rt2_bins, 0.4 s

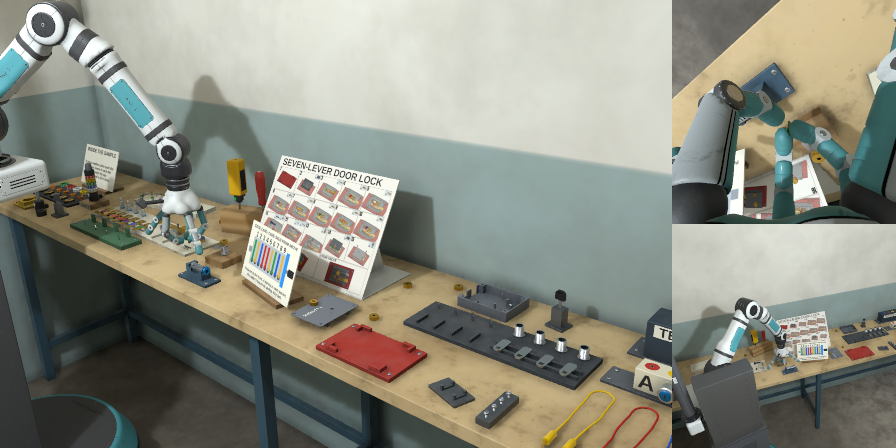R 293 -461 92, 0 1 -100, 99 -16 0, 10, tips 0 -13 133, 113 -36 129, 8 11 133, -8 11 133, -112 -36 130. Base. Camera -876 -1740 750, 77 53 -35, 55 -83 -5

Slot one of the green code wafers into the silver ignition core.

0 111 101 109 127 127 126 240 128 128 128 128 128 128 128 127 128 128 128 128 128 128 128 128 128 128
